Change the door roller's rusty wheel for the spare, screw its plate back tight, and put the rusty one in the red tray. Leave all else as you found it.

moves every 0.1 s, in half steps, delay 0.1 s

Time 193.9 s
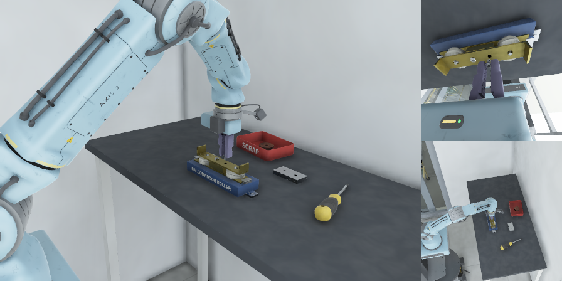C519 R510586464500600500563500423009e483498396

R502506498
R502510498
R500510500
R500510500
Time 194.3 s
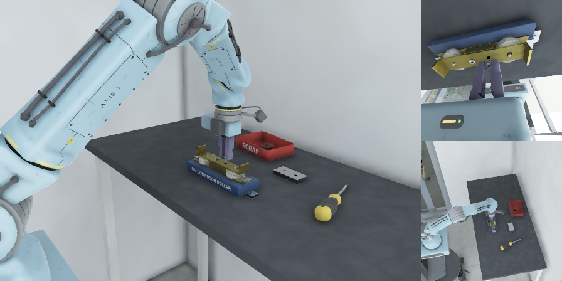C519 R510588464500600500563500423009e483499396

R500508500
R500508500
R500508500
R500510500
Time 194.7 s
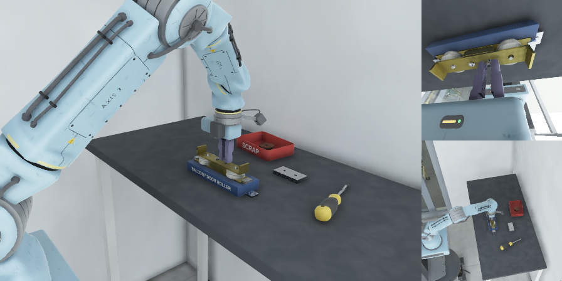C519 R510589464500600500563500423009e484500397

R500510500
hold
R500500500
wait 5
R500500498500538500500
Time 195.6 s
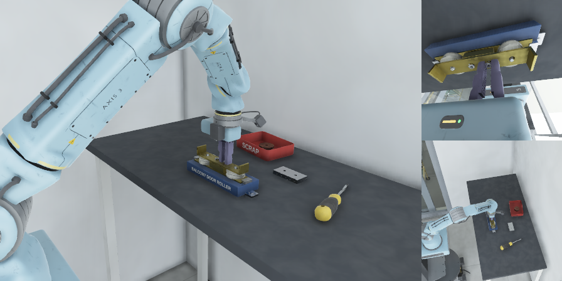C519 R510590464500600500563500423009e484500397

R500500498500580500500
R498500498500598500500
R498502498500602500500
R498502498500608500500
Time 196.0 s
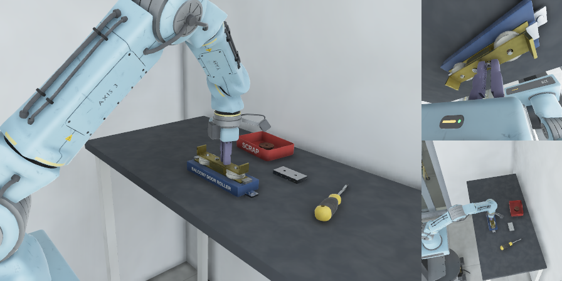C519 R510590464499600500510500401009e480497400

R498502500500608500500
R498502500498610500500
R498502502498610500500
R498502502498610500500
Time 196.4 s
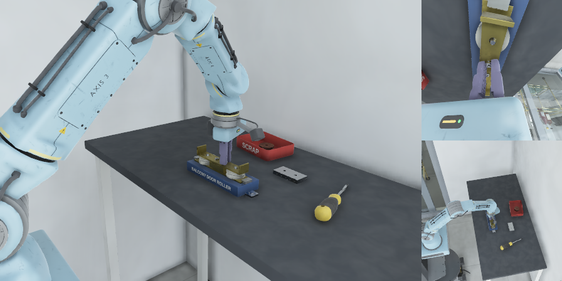C519 R509590464499600501442500418009e476495403

R501502504498612498500
R501502504498610498500
R503502504500610500500
R503502504500610500500
